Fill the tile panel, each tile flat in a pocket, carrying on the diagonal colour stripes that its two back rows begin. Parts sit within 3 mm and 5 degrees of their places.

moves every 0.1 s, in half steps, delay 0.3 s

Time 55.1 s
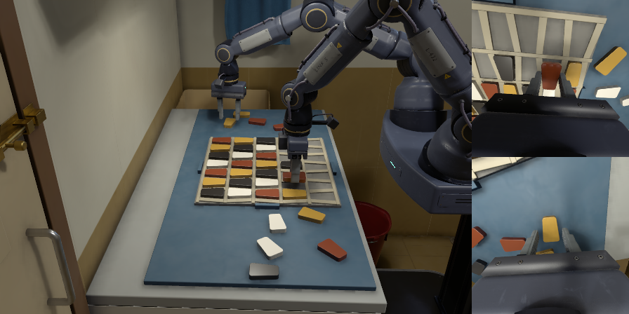C529 R494658601500600500403500523048e561564576 L538655497500600500495500400035e577535465

hold
L501498498
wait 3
R501508498 L503514499500498500500
R501520498 L503526499500496500500
R503522499 L503528499
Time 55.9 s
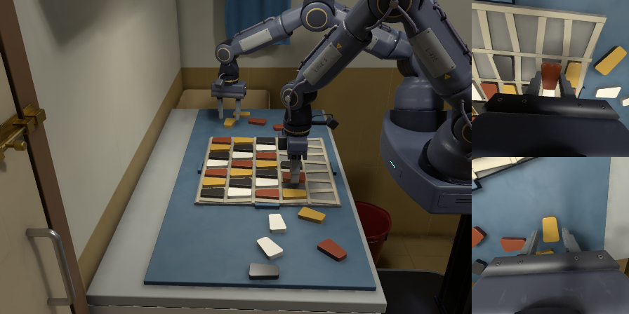C529 R494658601500600500403500523048e561564576 L538655496500600500495500400035e577535465

R503514499500500500460 L500518500500498500510
R503504499500500500460 L503508499500500500505
R503500499500500500460
hold
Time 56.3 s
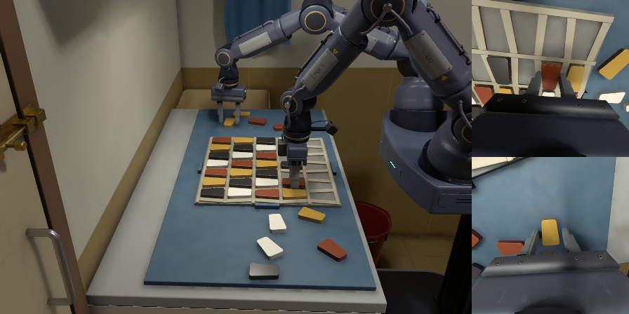C529 R494662601500600500403500523048e560566576 L538660496500600500497500400035e574538467

R503498499500500500460
hold
R501494498 L502496501
R503470499500498500500 L501480498500498500500
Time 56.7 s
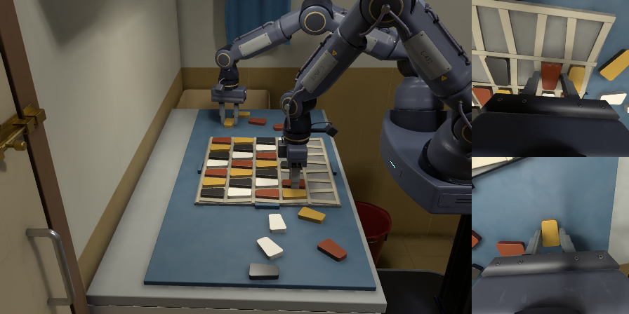C529 R494662600500600500403500523035e560566576 L538660496500600500496500400040e574538467

R506446494500494500500 L498462493500492500500
R525444468500476500500 L493460470500472500500
R544460439500456500500 L485472444500446500500
R561478411500434500500 L475486418500420500500
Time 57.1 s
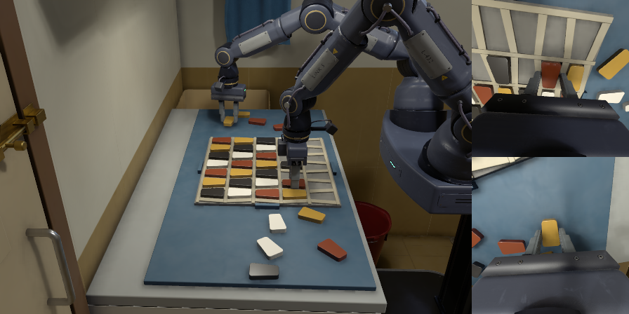C529 R494658600500600500403500522035e560565576 L538658496500600500497500400040e574537467

R572490397500422500500 L471494404500406500508
R579498389500418500500 L468498399500400500500
R579498389501416498500 L468498399499398502500e496506475
R579498389501416498500 L469498397499398502500
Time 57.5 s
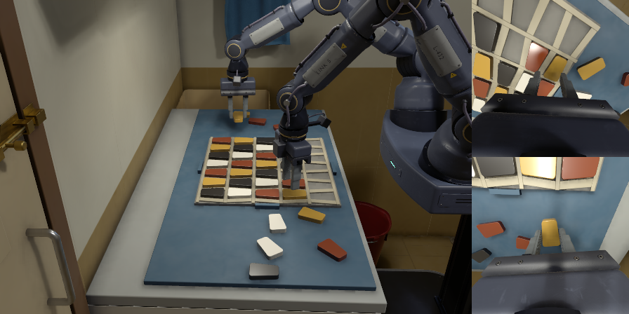C529 R506652583500600500402500478035e570548570 L533653481500600500549500413040e579533461

R581498388500414500500 L469498395500396500500
R581498388500416500500 L469500397500396500500
R579500389501416498500 L468500399500396500500
R576502392501420498500 L469504403500402500500
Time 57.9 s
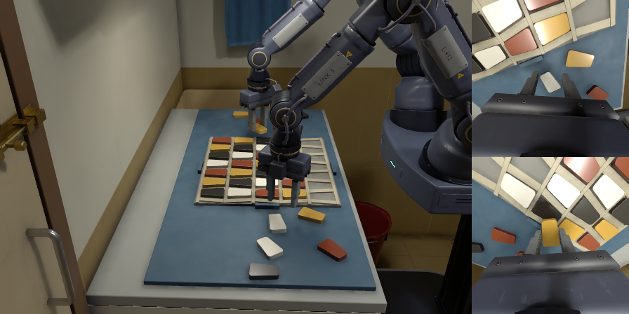C529 R522652560499600500432500426035e578538563 L526653459500600500595500468048e578535456

R567504406498430499500 L473508415498414499500
R546510437498452499500 L483520444497442501500
R526516466498474499500 L491528470499468502500
R509512490500492500500 L497520491499488502500
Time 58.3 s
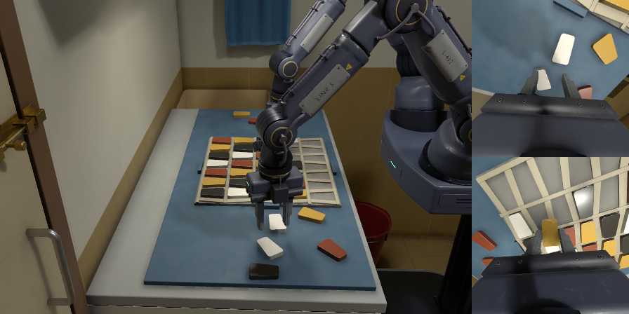C529 R537652538500600501483500401035e584534557 L519654439501600501593499537048e573540454

R504504499500498500500
L501498503
L504498501500502500500
hold
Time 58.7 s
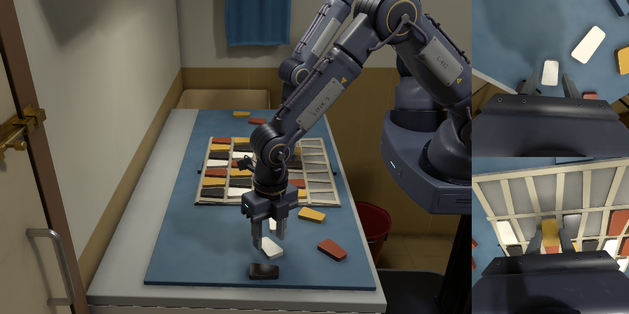C529 R540655533500600500495500400035e584534555 L517658435500600500586500551048e570543453

hold
hold
hold
R501500503 L501498503
L503496505
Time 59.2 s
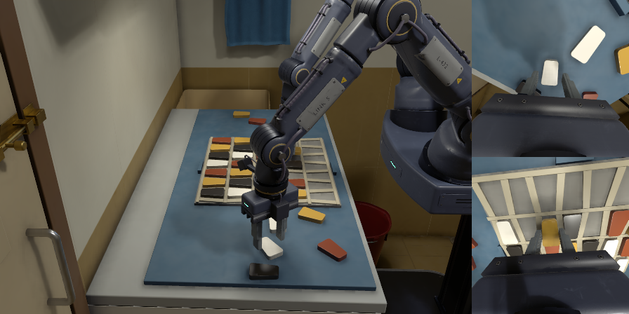C529 R540655534500600500495500400035e584534556 L518658435500600500586500550048e570543453

hold
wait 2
R501514503 L500510500
R501528503 L501520498
R501528503 L501522498
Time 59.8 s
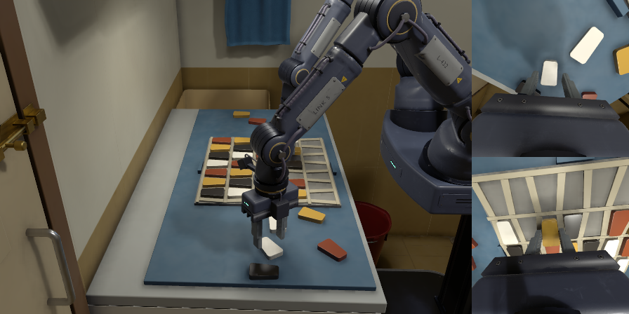C529 R540655534500600500495500400035e584534556 L518658436500600500586500550048e570543453

R502516501500500500510 L502514501500500500460
R504508501500500500505 L504506501500500500460
L502500501500500500460
hold
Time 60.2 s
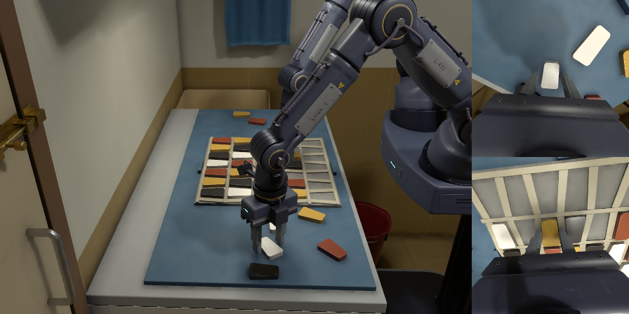C529 R540660534500600500495500400035e581537554 L518662435500600500587500550048e568545453

L501498503500500500464
hold
R501494503 L501492503
R501478503 L501470503499502502500
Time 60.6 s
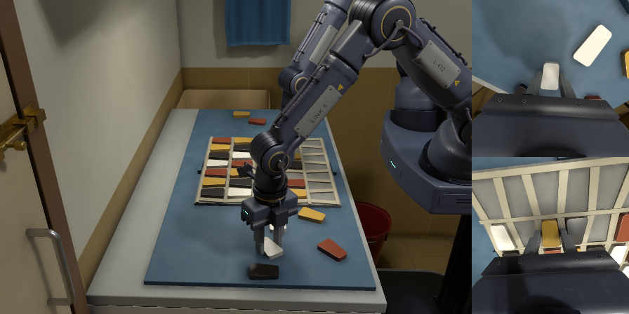C529 R540660534500600500495500400040e581538554 L518662435500600500587500550035e568546453

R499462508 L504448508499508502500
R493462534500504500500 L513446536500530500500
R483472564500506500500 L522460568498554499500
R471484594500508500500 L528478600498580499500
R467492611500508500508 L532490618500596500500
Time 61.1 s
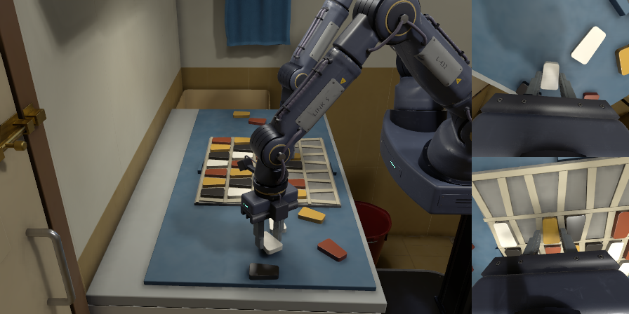C529 R540656534500600500495500400040e583535555 L518657436499600500588500548035e571542453

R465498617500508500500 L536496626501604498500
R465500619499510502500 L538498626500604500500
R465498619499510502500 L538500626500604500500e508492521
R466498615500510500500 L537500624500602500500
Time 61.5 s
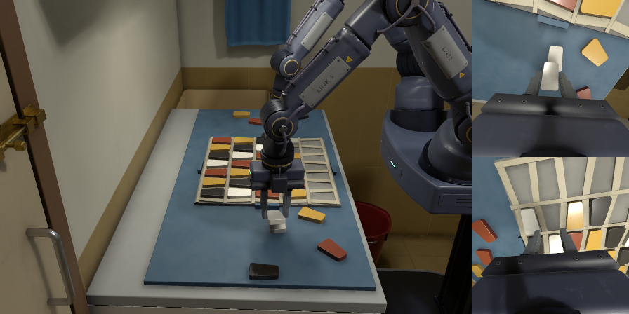C529 R534653554500600500489500401040e582534570 L524652457500600500599500489036e577535459

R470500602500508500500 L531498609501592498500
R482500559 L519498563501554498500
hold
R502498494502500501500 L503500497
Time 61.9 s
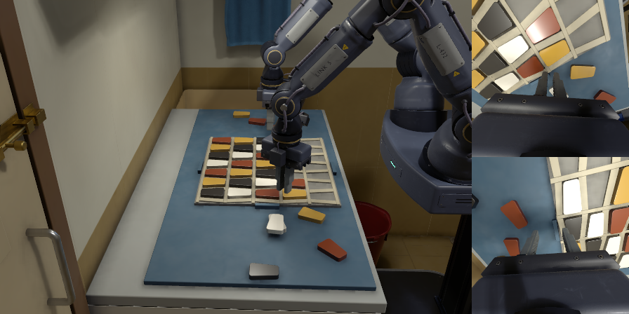C529 R526653579500600500482500402048e581538582 L531652483499600499565500424000e579533465

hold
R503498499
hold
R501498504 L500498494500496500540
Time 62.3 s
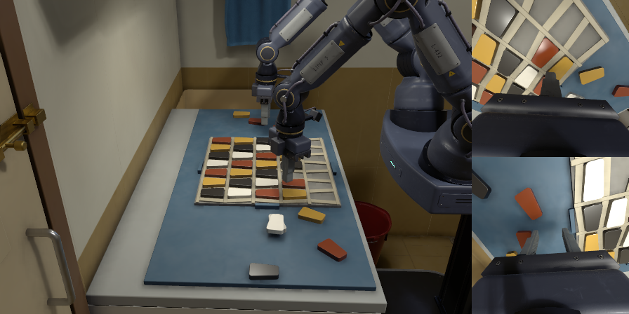C529 R525653583500600500481500402048e580538583 L533652488500600500553499415000e578533465

R499500510 L496498480500488500540
R494500523500502500500 L490498454500470500540
R489498539500504500500 L483500425500450500540
R485498552500504500500 L476500406500436500531
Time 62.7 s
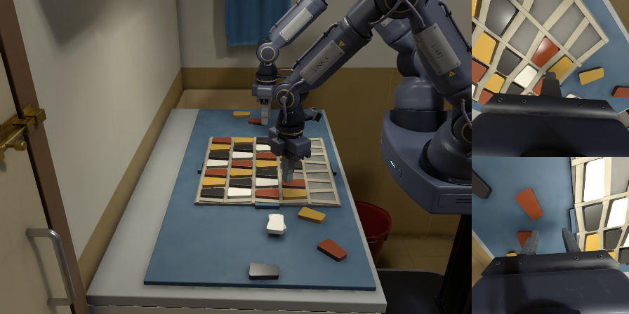C529 R524653584500600500481500402048e580538583 L532652487500600500556499417003e578533465

R484498556500504500500 L475498399499432502500
R484502556500504500500 L475500397499432502500
R485504552500504500500 L476502406500436500500
R491514541500504500500 L481508424500450500500
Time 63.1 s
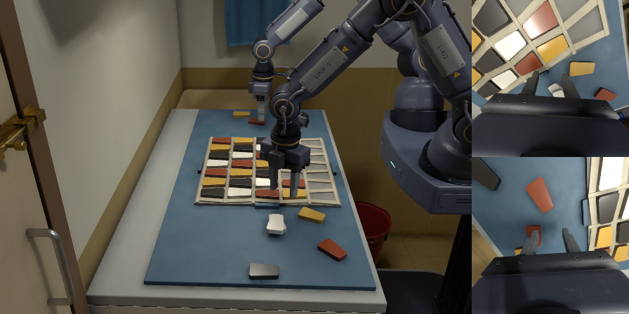C529 R521653594500600500478500402048e579541588 L527652469500600500585500447048e578534459

R494526525 L488516454499470502500
R499526510 L497516482499488502500
L502506494500496500500
L503500499
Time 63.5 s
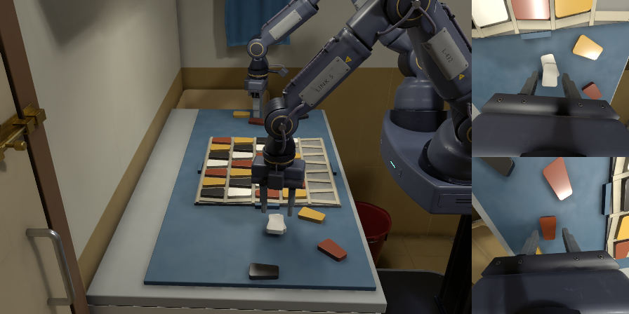C529 R519656603500600500476500403048e577545592 L523654453500600500598500481048e576537455

hold
hold
hold
hold
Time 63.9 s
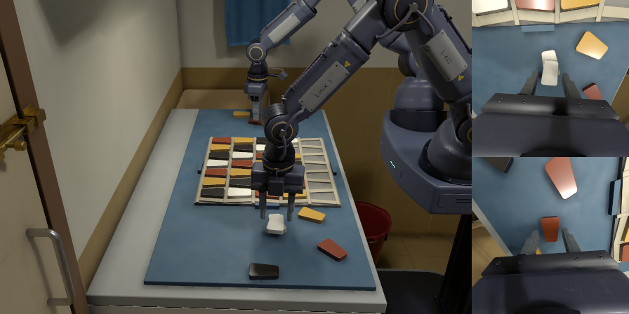C529 R519658603500600500476500403048e576546592 L523655453500600500598500482048e575537455

R501498498
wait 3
L503510499
L503520499500502500500
L503520499
L500514500499502502460
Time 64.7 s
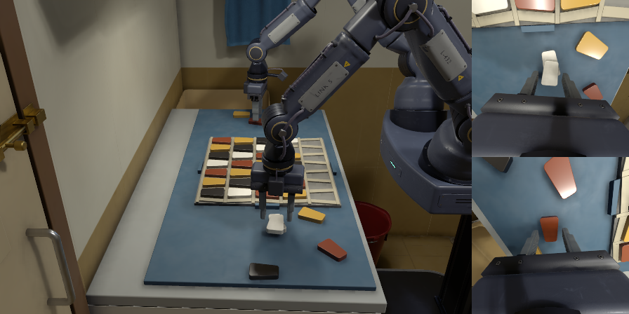C529 R519658603500600500476500403048e576546592 L523655453500600500598500482048e575538455

L502506501499500502460
L502502501500500500460
L503498499
L503498499500500500460
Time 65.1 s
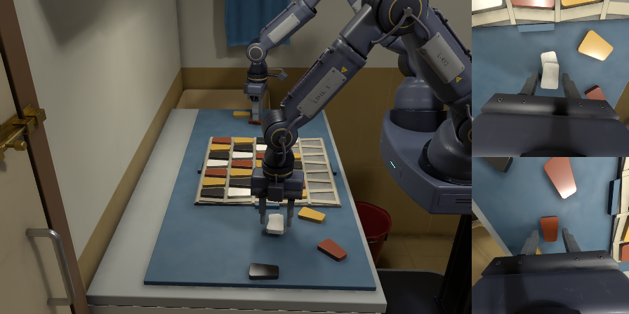C529 R519658603500600500476500403048e576546592 L523659453500600500598500481048e573540455

L503498499500500500490
L502496501500500500490
L502480501500502500490
L504462508500506500500
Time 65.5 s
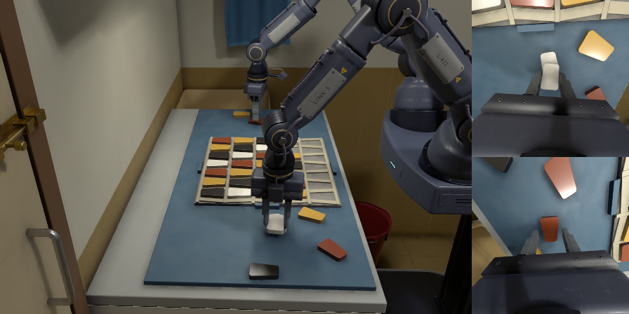C529 R519658603500600500476500403048e576546592 L523659452500600500598500481035e573540455

L510460533500524500500
L518470561500544500500
L527484589500564500500
L530494607500576500500
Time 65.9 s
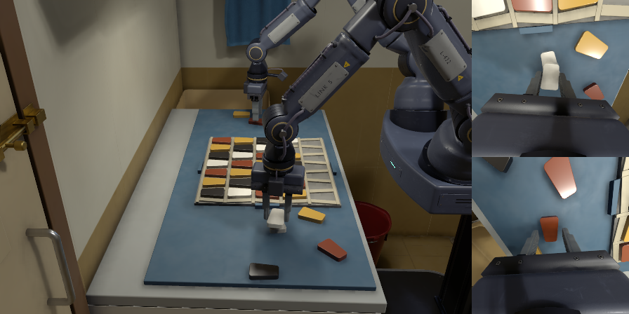C529 R519658603500600500476500403048e576546592 L523654454500600500598500478035e575538455

L532498614500582500500
L533498616502584501500
L534498614502582501500
L533500616500584500500
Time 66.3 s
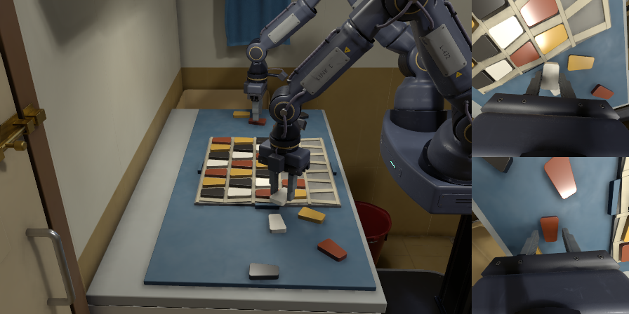C529 R519658603500600500476500403048e576546592 L529652476500600499571500429035e579533462

L533502610500580500500e485512533
L528506600501572498500
L518512565500548500500
L512516533500526500500
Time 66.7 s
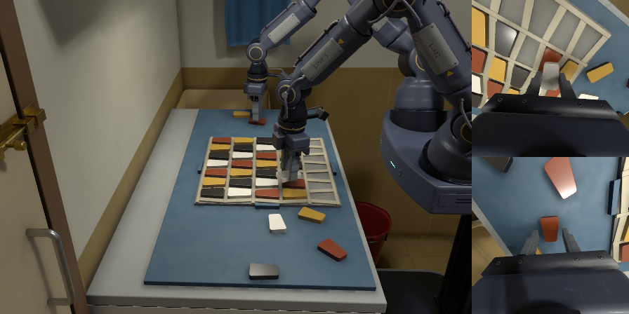C529 R519658603500600500476500403048e576546592 L536652500500600500518500402035e578534469

L505512510
L502504501502502501500
R503498499
L503498499
